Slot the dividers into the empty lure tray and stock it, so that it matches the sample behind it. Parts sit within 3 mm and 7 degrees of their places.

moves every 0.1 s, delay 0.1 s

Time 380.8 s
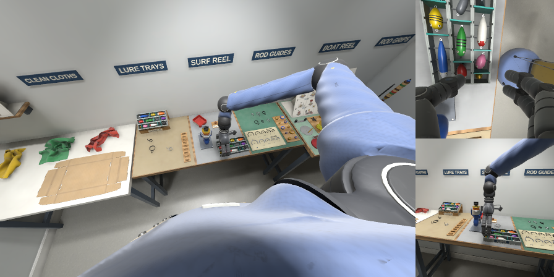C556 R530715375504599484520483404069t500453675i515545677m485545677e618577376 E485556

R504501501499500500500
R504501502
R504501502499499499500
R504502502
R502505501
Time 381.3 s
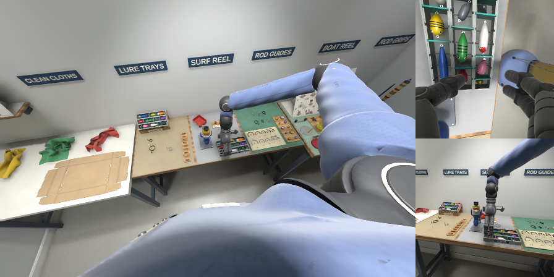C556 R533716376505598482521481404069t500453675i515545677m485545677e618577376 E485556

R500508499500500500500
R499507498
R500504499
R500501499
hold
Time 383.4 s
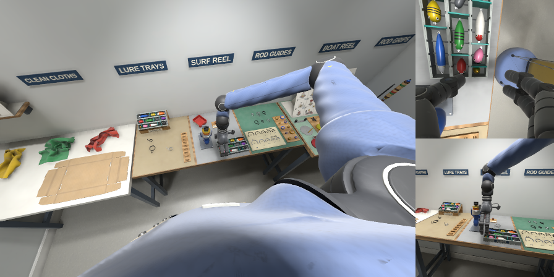C556 R527712373505598482521481404069t500453675i515545677m485545677e615576378 E485556

R500499488499500500500
R501498478
R502498477499500500500
R501498481
R501499488499500500500
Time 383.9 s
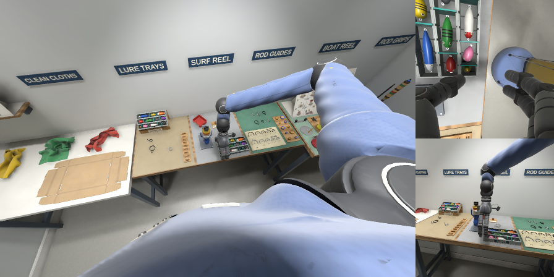C556 R528712365505598480521480404069t500453675i515545677m485545677e617577376 E485556

R500499493
hold
hold
hold
R500500499
R501501500
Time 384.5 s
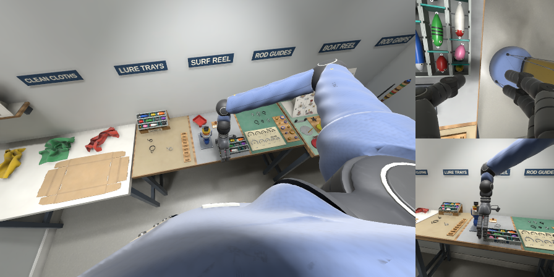C556 R528712363504598479521479405069t500453675i515545677m485545677e617578376 E485556

R501502500
R500501500
R500501500
R501501500
R501502500
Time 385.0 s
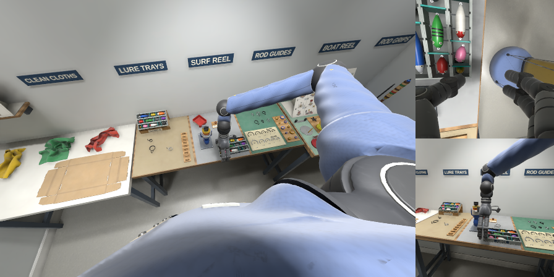C556 R528714364504598479521479405069t500453675i515545677m485545677e618578376 E485556

R501501500
R501501500
R501501500
R500502500
R500502501
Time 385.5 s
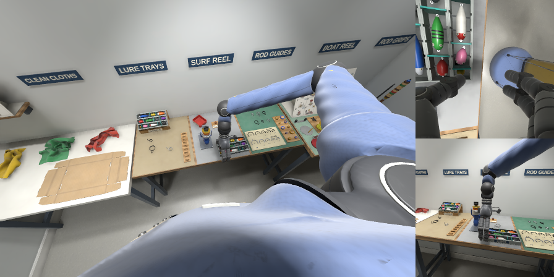C556 R529715364504598479521479405069t500453675i515545677m485545677e618579376 E485556

R500505500
R500507499
R499507499
R499504499
R499502497
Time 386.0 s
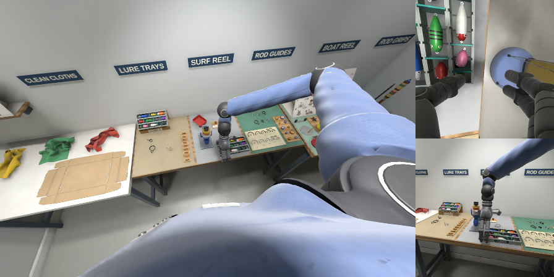C556 R529719365505598479521479405069t500453675i515545677m485545677e617581375 E485556

R500500496
R500498495e500498500
R500498496
R500497498t500499501
R500496499
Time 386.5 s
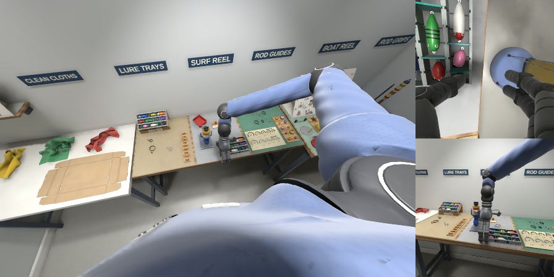C556 R530719363504598480521479404069t500453675i515545677m485545677e617581376 E485556

R499497500
R499499501
R499500501t500501500
R499501499
hold
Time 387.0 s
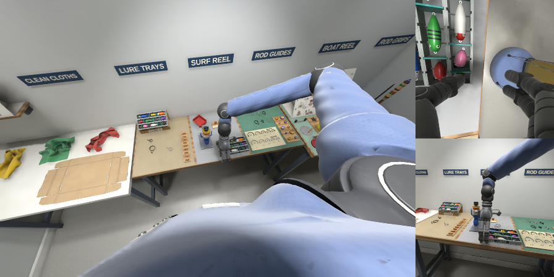C556 R529719364504598479521479405070t500453676i515545677m485545677e617581376 E485556

R500500496
R501499495
R501498495
R500496497t500500499
R498492500
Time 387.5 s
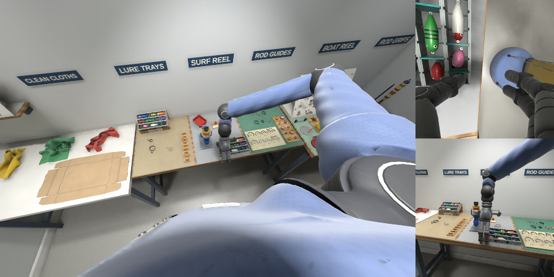C556 R530719363504598480521479404069t500453676i515545677m485545677e618581375 E485556

R496485500
R493481499
R494484499
R497492499t500500501
R499497499
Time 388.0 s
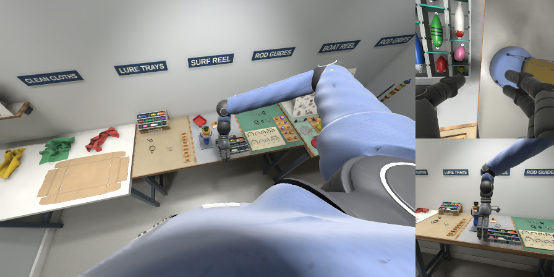C556 R528713363504598480521479404069t500453675i515545677m485545677e618578376 E485556

hold
hold
R506499501
R513498502
R516498502
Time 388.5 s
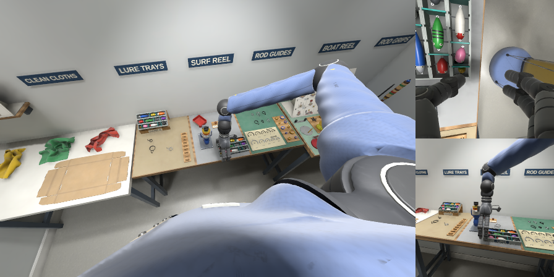C556 R531712364505598479521479405069t500453676i515545677m485545677e620577375 E485556

R513499501
R508499501
R503499500
hold
hold
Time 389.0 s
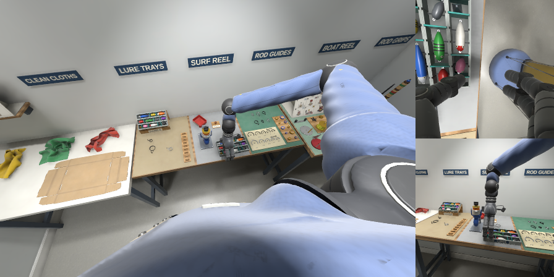C556 R535712364504598479521479405069t500453676i515545677m485545677e624576373 E485556

hold
R500500500499503500500e501498500
R500501501498507500500
R500502502498510500500
R500502502499510500500
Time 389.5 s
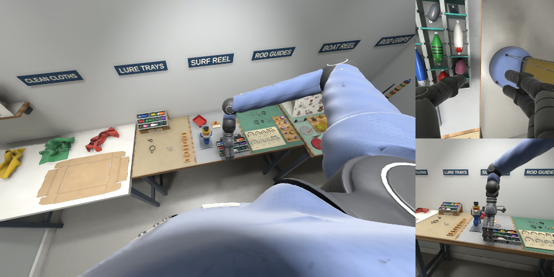C556 R535713365503597477512477404069t500453676i515545677m485545677e624576373 E485556

R500502502499509500500
R499502502498509500500
R499503502498510500500
R500503501499509500500
R500505500500505500500
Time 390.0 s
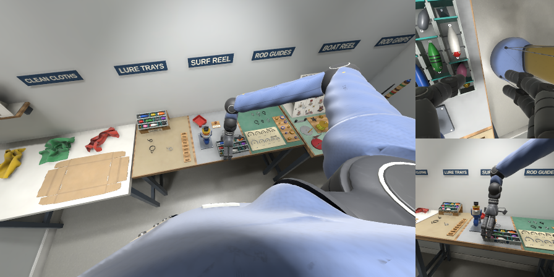C556 R535715367498597474495474404069t500453676i515545677m485545677e627578371 E485556

R499508500500502500500
R499507499
R499504498
R499501498
R500500497500499500500
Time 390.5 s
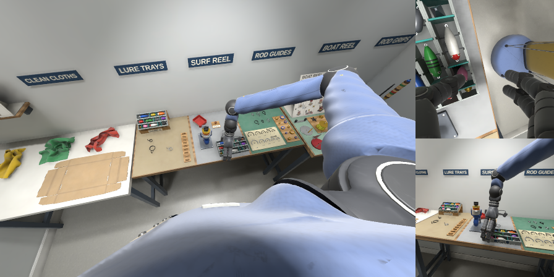C556 R535719367498596474493474404069t500453676i515545677m485545677e627581370 E485556

R502499497500494500500
R504499497500489500500
R505500498500486499500
R505500499500486499500t500500499e491494507
R505499499500486500500e492494506
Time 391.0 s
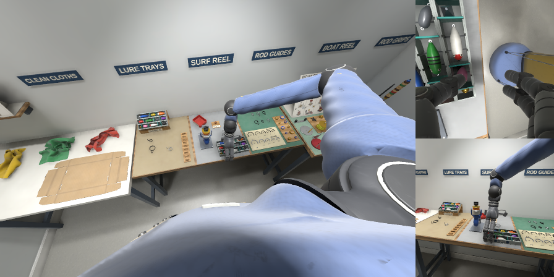C556 R537719366503597474512474404069t500453675i515545677m485545677e624579373 E485556

R504499499499487500500e494498504
R503499499499492499500
R501498499500497499500
R499496499
R498492499t500500501
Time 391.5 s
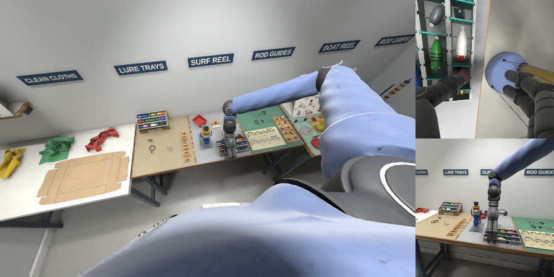C556 R539718366507596475524474407070t500453675i515545677m485545677e622578374 E485556

R493485496
R489481493
R490485494
R494492497
R498496498
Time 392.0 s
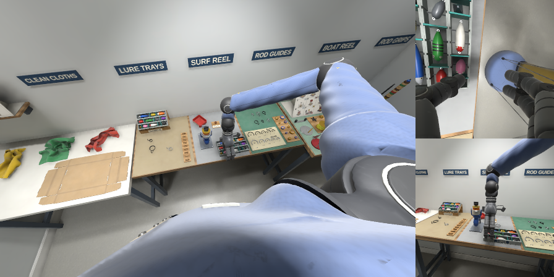C556 R535712365507597475524474407070t500453675i515545677m485545677e621575375 E485556

hold
hold
hold
R511499501
R524499504
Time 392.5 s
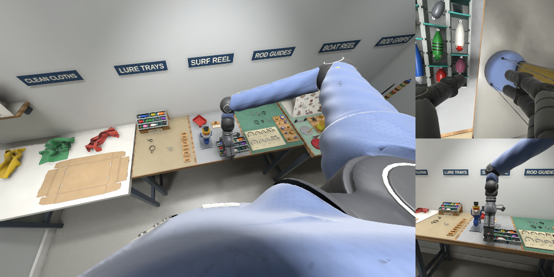C556 R537712365507596474524474407070t500453675i515545677m485545677e623575374 E485556

R536499507502501501500e531492483
R542500508503502501500e537489479
R542500507503502501500
R536499506503502500500
R528499505503501500500
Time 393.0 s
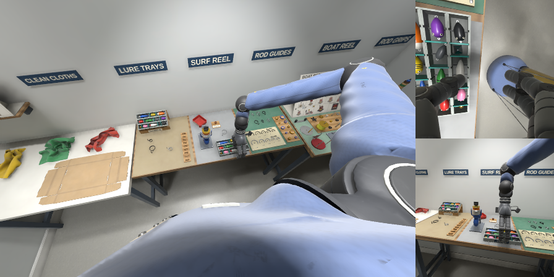C556 R558712369505597478522478405070t500453675i515545677m485545677e640570364 E485556

R520499504
R511499502
R505499501
R501499499
hold
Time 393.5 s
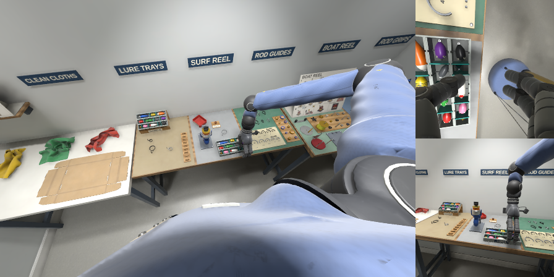C556 R564712371505598480521479405070t500453675i515545677m485545677e645569360 E485556

hold
hold
R498500500500506500500
R497502501500511500500
R497503501500513500500
R497503501500513500500
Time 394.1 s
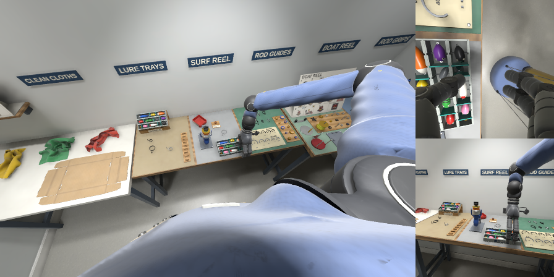C556 R563713371503598479511479403070t500453675i515545677m485545677e646571359 E485556

R497502500500513500500e502501498
R496502500501513500500
R496502501501512500500
R497503501500511500500
R498506500500507500500
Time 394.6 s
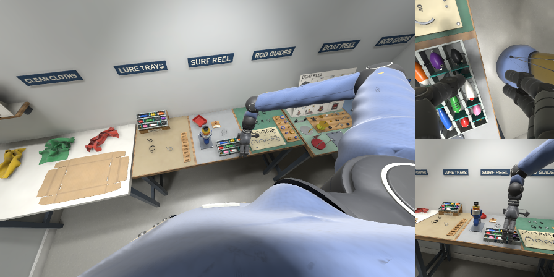C556 R562715372498598479488479403070t500453675i515545677m485545677e647572358 E485556

R499509499
R500507499
R500504499
R499501497
R498499495
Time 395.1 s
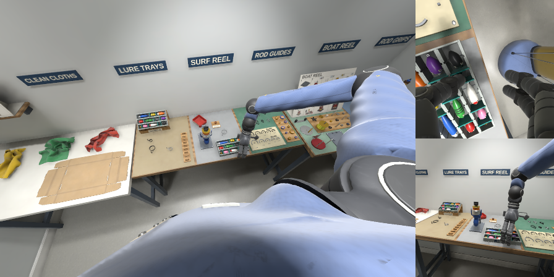C556 R562719373497598479484479404070t500453675i515545677m485545677e646574358 E485556

R499499494
R500498494
R500495496
R499493499500499500500
R501489500500490500500
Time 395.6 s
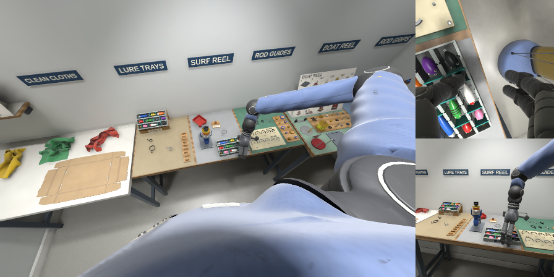C556 R561718371497598480484480403070t500453676i515545677m485545677e647573357 E485556

R503487500500480499500
R504486499500475499500e492490509
R504488498499476499500e492490509
R502491499500486500500
R501496499
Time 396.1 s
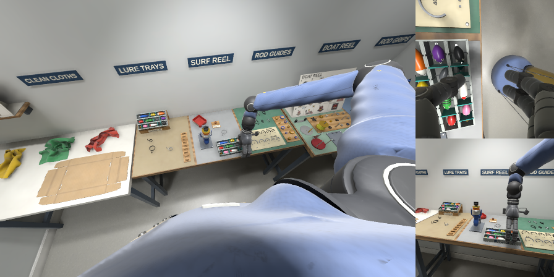C556 R564712371505598480519479404070t500453676i515545677m485545677e645569360 E485556

R501498499500499499500
hold
hold
R506498501500501500500
R513498502
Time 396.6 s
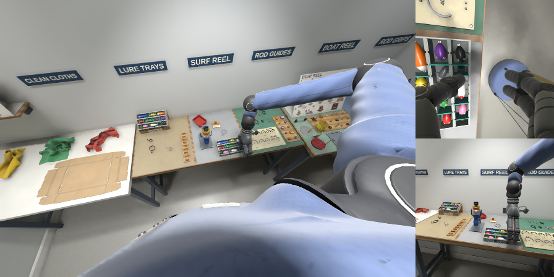C556 R564712371506598480521479404070t500453676i515545677m485545677e645569360 E485556

R515498502
R513498502
R507499501
R502499500
hold
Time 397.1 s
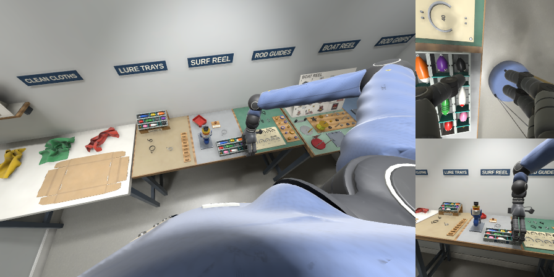C556 R571712373505598480520479404070t500453676i515545677m485545677e648568357 E485556

hold
hold
R501499499499498500500
R503501500499497500500
R503501501499497500500
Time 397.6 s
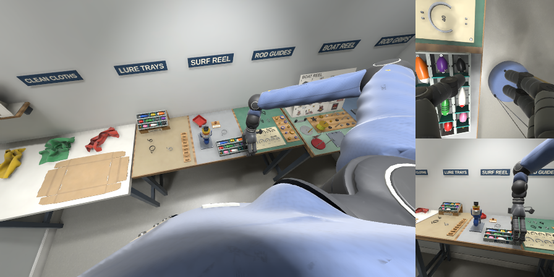C556 R571712373506598479522478405070t500453676i515545677m485545677e648568357 E485556

R502501501499497500500
R502501501499497499500
R502501501499497499500
R502501501499497500500
R503501501499497500500
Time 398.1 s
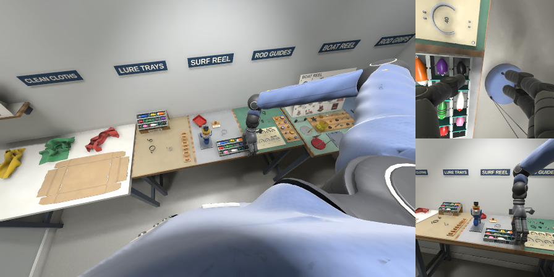C556 R573714374507597477527476407070t500453676i515545677m485545677e647568359 E485556

R503501501499497499500
R503501501499496499500
R503501501499496500500
R502501501499497500500
R501505500
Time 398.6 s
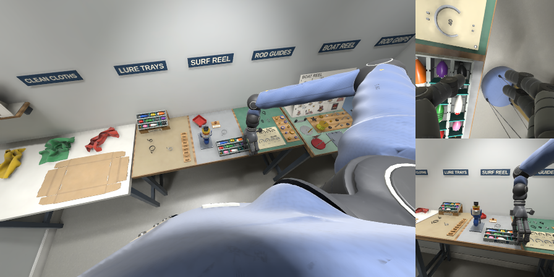C556 R575715375509597476533474409070t500453676i515545677m485545677e645569360 E485556

R500508499
R499507499
R499504498
R500501497e498498502
R500499496e499498501
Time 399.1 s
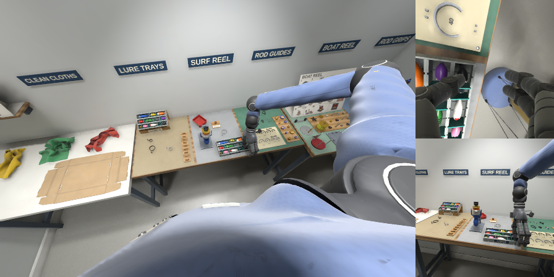C556 R575719375510596475534474410070t500453675i515545677m485545677e644570361 E485556

R498499496500505500500
R497500497500510500500
R497500497500512500500
R497499497500513500500
R496499497499513500500t500500499
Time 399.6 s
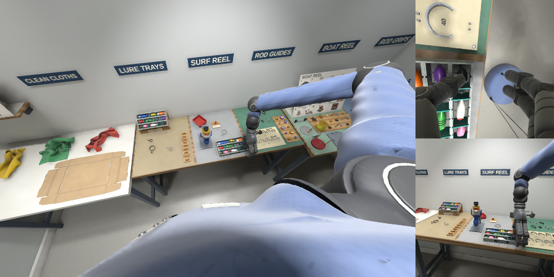C556 R574719374506597475521474406070t500453675i515545677m485545677e646571358 E485556

R497499498499511500500
R500500499500503500500
R502499499500495500500
R502499498500492500500
R503499499500492500500t500500501
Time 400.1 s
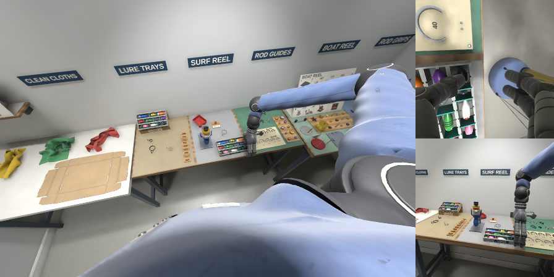C556 R574719374504597474515474405070t500453674i515545677m485545677e647571358 E485556

R502499499500494499500
hold
R499496499499500500500
R498491499
R493485497
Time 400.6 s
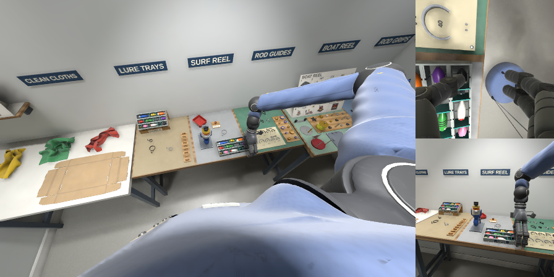C556 R575718374506596474521474406070t500453675i515545677m485545677e647571358 E485556

R489481494
R490485495
R494492496e498495503
R497496498e498498502
R499498499e500500500
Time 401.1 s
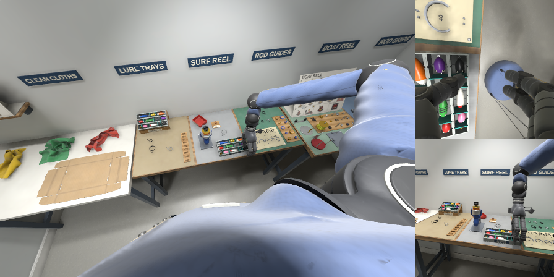C556 R571712373506596474521474406070t500453675i515545677m485545677e646568359 E485556

hold
hold
R493498511
R487499523501500500500
R483499530503500500500
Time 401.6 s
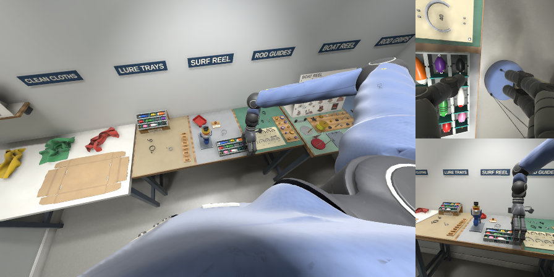C556 R569712376506596474521474406070t500453675i515545677m485545677e643568362 E485556

R482500531504500500500
R484499527504500500500
R489498520503500500500e488499509
R494498510502500500500
R496499504
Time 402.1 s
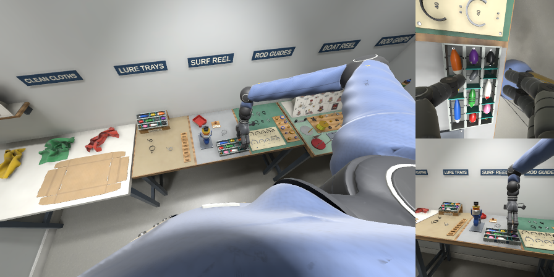C556 R562712390506598479521478405070t500453675i515545677m485545677e636568367 E485556

hold
hold
R500498499
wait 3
R501499500500499500500
R504500501499498500500
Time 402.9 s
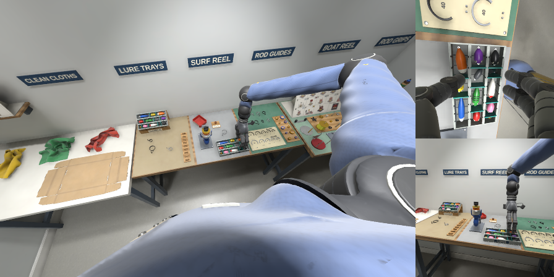C556 R562712391505598479521479405070t500453675i515545677m485545677e636568367 E485556

R505501501499497500500
R504501501499497500500
R504501501499497499500
R504501501499497499500
R504500501500497500500
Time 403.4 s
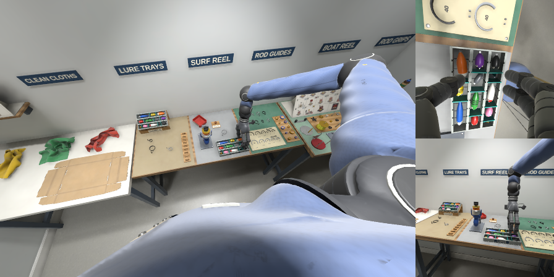C556 R564713392507597478526477406070t500453675i515545677m485545677e635569368 E485556

R505500501500497500500
R505501501499497500500
R504501501499497500500
R504501502499497499500
R504501501499498499500
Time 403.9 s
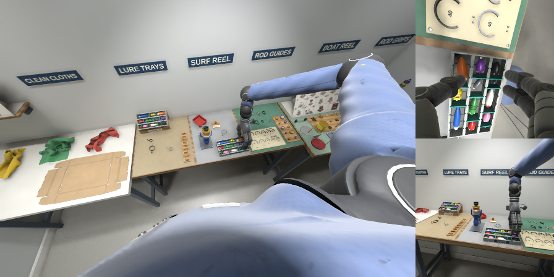C556 R567714394508597477532475408070t500453675i515545677m485545677e634569368 E485556

R502504500
R501507499500499500500
R500507499
R499504499
R499501498
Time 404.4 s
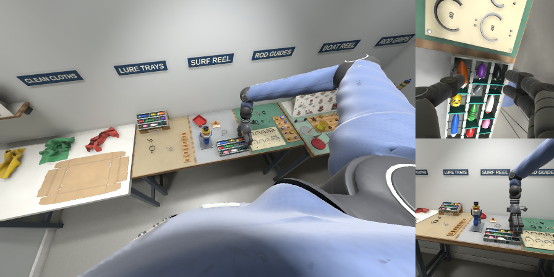C556 R569718394509597476533474409070t500453675i515545677m485545677e633571368 E485556

R499499497501501500500
R498499496501505500500
R497499496500508500500
R497499497500510500500
R497499498500510500500
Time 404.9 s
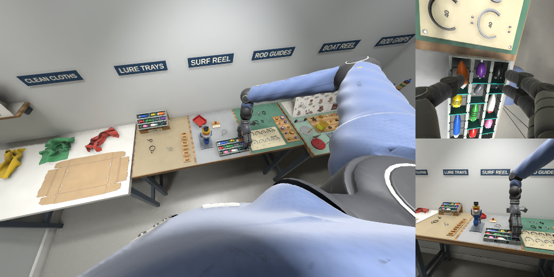C556 R568718393507597476526475407070t500453675i515545677m485545677e635572367 E485556

R497499498499506500500
R498498498
R499495499500500500500
R498491499
R490485496e498492503
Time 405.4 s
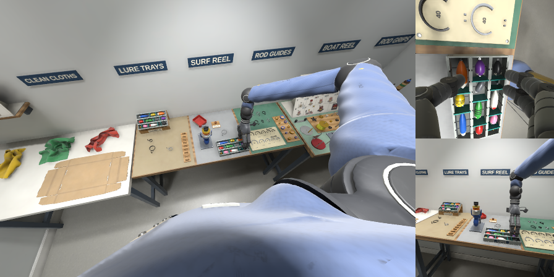C556 R567717393505597475518475405070t500453675i515545677m485545677e636571366 E485556

R483482494
R484485496
R492492497
R497497498
hold
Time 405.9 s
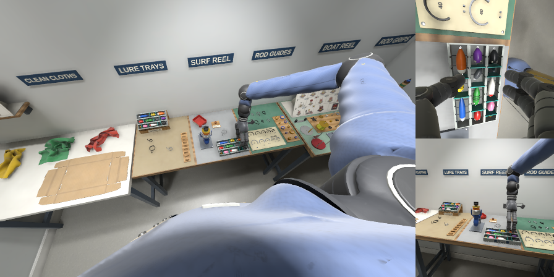C556 R561711391505597475518475405070t500453675i515545677m485545677e634568368 E485556

hold
R499498499
R499498501
R503498511500501500500
R506499520500505500500
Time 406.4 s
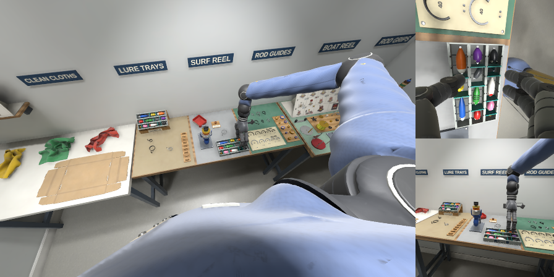C556 R561711392505597475518474405070t500453675i515545677m485545677e634568368 E485556

R506499517500518500500
R504499509500532499500
R504498506500538499500
R503498505501539500500e522505482
R503499505501539500500
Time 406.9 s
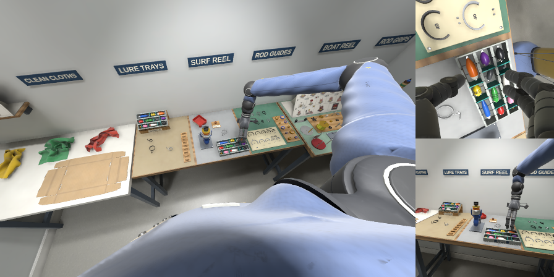C556 R564711400493597475472474408070t500453675i515545677m485545677e641571362 E485556

R502498505501538500500
R502499505500538500500
R502499505500538500500
R502499504500539500500e519505481
R502499504501539500500e519502481
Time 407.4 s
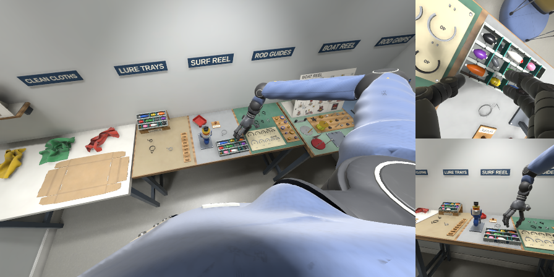C556 R565712404479597486417475450070t500453675i515545677m485545677e653574352 E485556

R502498505501539500500
R502498504500538500500
R502498504500538499500
R501499504501538499500
R501499505501539499500e507503491
